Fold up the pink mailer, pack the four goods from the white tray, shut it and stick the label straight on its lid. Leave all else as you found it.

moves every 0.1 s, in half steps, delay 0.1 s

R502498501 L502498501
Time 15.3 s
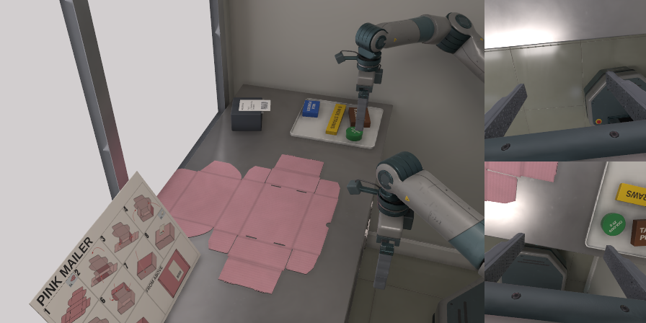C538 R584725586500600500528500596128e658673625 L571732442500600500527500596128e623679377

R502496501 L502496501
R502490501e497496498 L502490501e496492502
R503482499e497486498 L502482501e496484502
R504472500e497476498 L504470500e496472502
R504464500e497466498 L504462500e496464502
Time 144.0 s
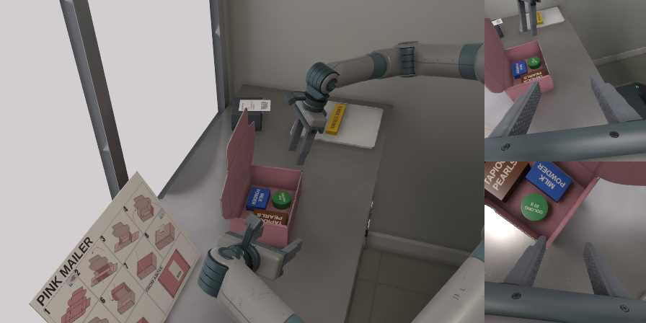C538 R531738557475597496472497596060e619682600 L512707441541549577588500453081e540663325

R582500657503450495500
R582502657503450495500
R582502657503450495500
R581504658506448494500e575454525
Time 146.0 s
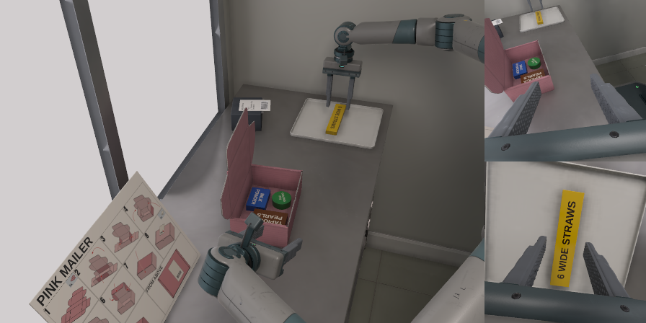C538 R576750643495599487405500533060e653668613 L512707441541549577588500453081e540663326

R501570498e477526491
R501564498500500500497
R501548498500500500496
R501530498
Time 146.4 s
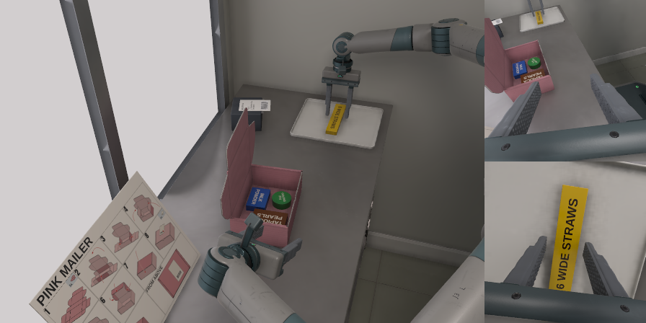C538 R576762643496599486405500533056e650672612 L512707441541549577588500453081e540663326

R501516498502500501497
hold
R501500498502500501497
hold
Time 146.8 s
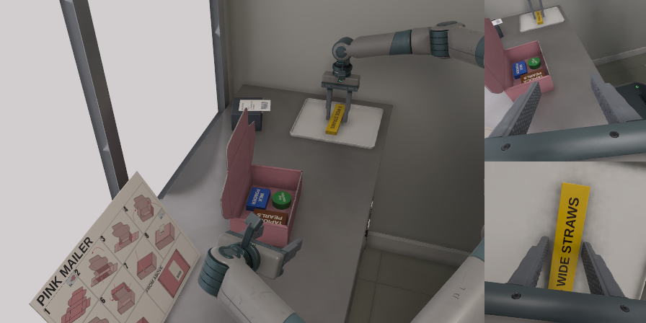C538 R575764643496599487405500533050e650673612 L512707441541549577588500453081e540663326

R501496498500500500497
hold
R501496498500500500497
hold
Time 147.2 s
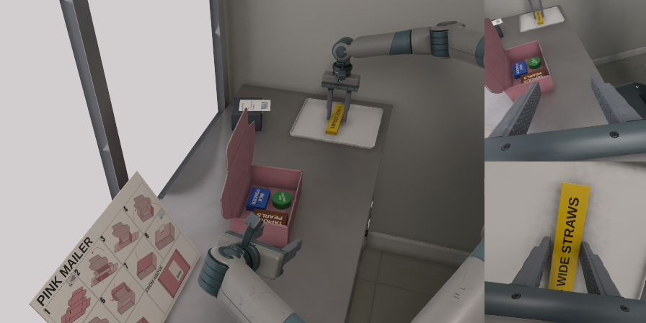C538 R575764643496599487405500533044e650673612 L512707441541549577588500453081e540663326

R503498499500500500497
R503498499
R503498499500500500497
hold
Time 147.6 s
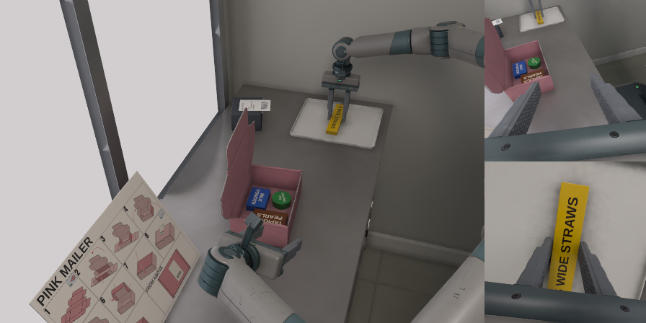C538 R576764643496599487405500533040e650673612 L512707441541549577588500453081e540663326

hold
R501494498
R501470498
R501440498
R500400496
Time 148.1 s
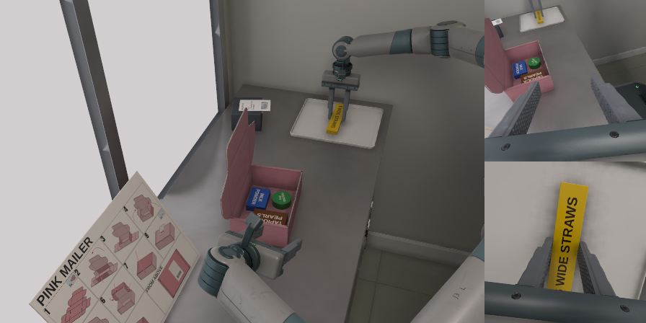C538 R575760643496599487405500533039e651671612 L512707441541549577588500453081e540663326

R497378489
R485380466500498500500
R468402435
R448438398
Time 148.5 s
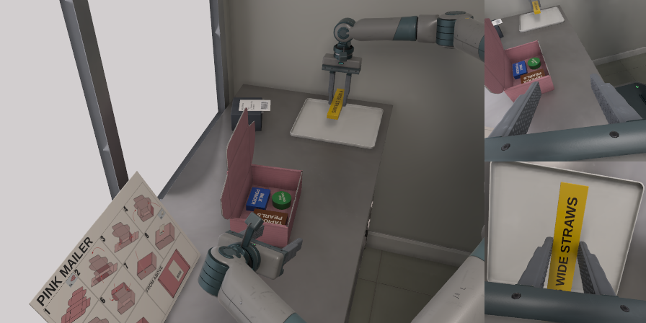C538 R574744640495599487405500532039e654666614 L512706441541549577588500453081e540663326

R430466369498498499500e463502497
R419484349498496499500
R417490341
R415492340500496500500
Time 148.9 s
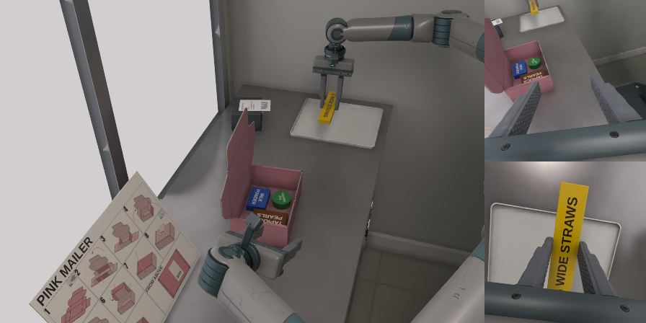C538 R563738620496599487405500531039e651665614 L512707441541549577588500453081e540663326

R418494339
R417494341499496502500
R417492341e401528468
R417492341497496501500e391528460
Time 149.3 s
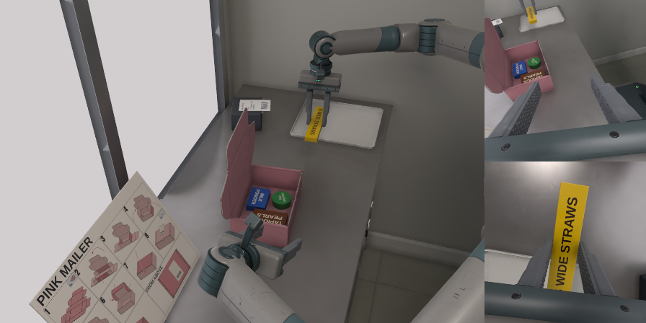C538 R547737591496599487404500529039e634671610 L512707441541549577588500453081e540663326

R415492340e384524453
R415496340500496500500
R417496341500496500500
R417498341
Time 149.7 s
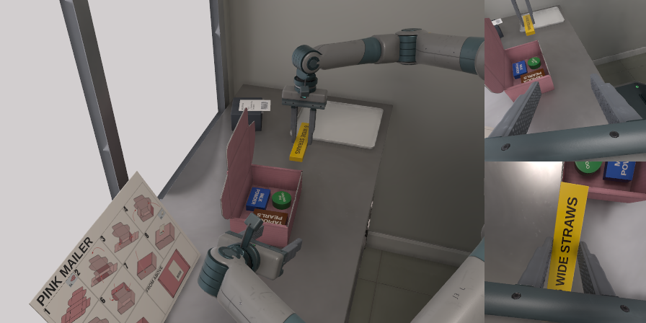C538 R534737568497599487404500527039e620674604 L512707441541549577588500453081e540663326

R417500341499496502500
R417502341
R418506343499496502500
R423518354
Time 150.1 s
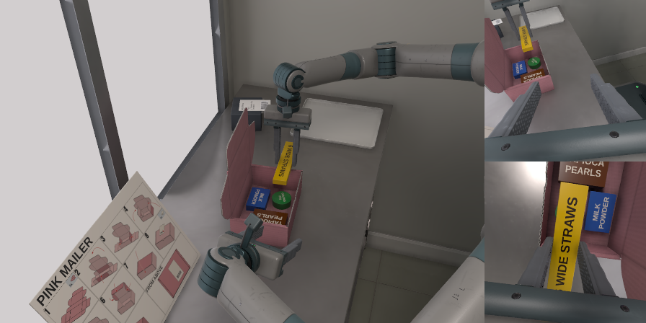C538 R520737542497599487403500525039e601678591 L512707441541549577588500453081e540663326

R435530372
R457526415499498502500
R479516456
hold
